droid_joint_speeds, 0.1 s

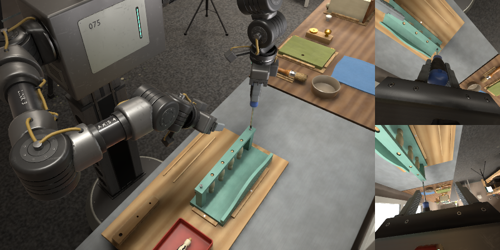R joints 90 22 -92 115 -44 3 86, 430 58 234, -9 69 -72, -99 -13 0, 84. L joints 128 24 -126 113 -59 24 -152, 489 200 281, 0 0 -100, -54 84 0, 32. Torso joints 816. Base. Camera 860 -433 925, -49 47 -74, 71 71 -2

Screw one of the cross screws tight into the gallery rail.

[-0.01, 0.01, 0.00, -0.01, 0.00, 0.01, -0.02, 0.24, -0.13, 0.01, 0.21, -0.08, -0.22, 0.00, 1.91, 1.00, 0.001, 0.000, 0.000, 0.00]
